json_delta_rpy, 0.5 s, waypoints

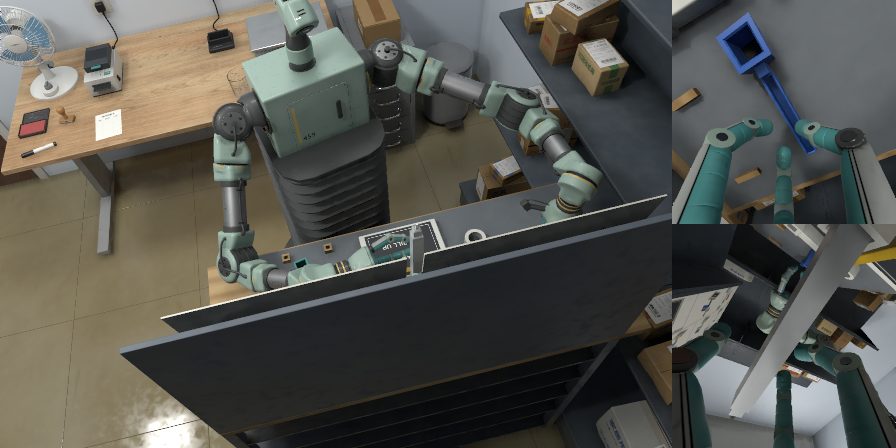R 513 42 1052, 11 99 0, -99 11 0, 61, tips 0 -71 146, 19 11 146, -19 11 146. L 579 406 922, -2 -9 -100, -98 20 0, 30, tips 0 23 147, 20 -11 147, -20 -12 147. Base. Camera 1103 -262 2137, -56 13 -82, 40 91 -12

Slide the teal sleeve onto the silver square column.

{"right": {"position": {"x": -10.7, "y": -29.3, "z": 3.9}, "rotation": {"roll": -0.3, "pitch": 0.1, "yaw": -0.5}, "grip": 0.45, "thumb": {"thumb_x": 0.0, "thumb_y": 1.3, "thumb_z": 0.4}, "index": {"index_x": 2.6, "index_y": 1.4, "index_z": 0.4}, "middle": {"middle_x": -2.3, "middle_y": 0.9, "middle_z": 0.5}}, "left": {"position": {"x": -0.1, "y": -0.7, "z": 0.2}, "rotation": {"roll": 0.1, "pitch": -0.2, "yaw": -0.1}, "thumb": {"thumb_x": 0.0, "thumb_y": 0.1, "thumb_z": 0.0}, "index": {"index_x": 0.1, "index_y": 0.0, "index_z": 0.0}, "middle": {"middle_x": -0.1, "middle_y": -0.1, "middle_z": 0.0}}}
